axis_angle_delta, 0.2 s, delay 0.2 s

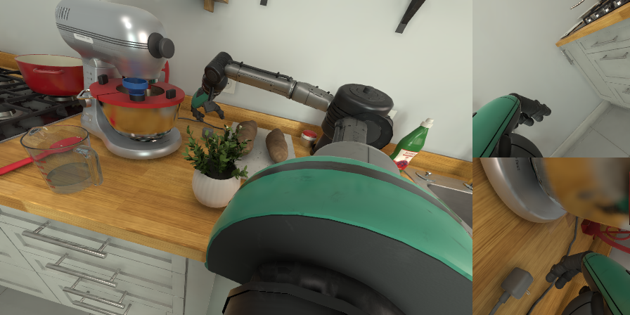R 434 -655 996, -15 -66 -73, 95 11 -30, 66, tips 15 6 125, 24 87 125, 6 87 125, -10 40 66, -22 39 60. L 479 306 905, 42 -5 -90, -90 8 -43, 96, tips 15 12 123, 21 -106 124, 4 -106 125, -13 -107 122, -28 -104 102. Base. Head -66 29. Camera 123 -83 1255, 26 -80 -54, -90 -41 18

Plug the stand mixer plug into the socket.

right position: 0.6 1.0 -3.8; rotation: -0.51 0.86 -0.02 0.5; gripper: 5.6; thumb: 0.0 0.7 0.0; index: 0.0 -0.6 0.0; middle: 0.0 -0.6 0.0; ring: -0.1 0.0 0.0; little: 0.1 0.0 0.0
left position: 0.0 0.0 -0.1
base: 0.0 0.0 0.0
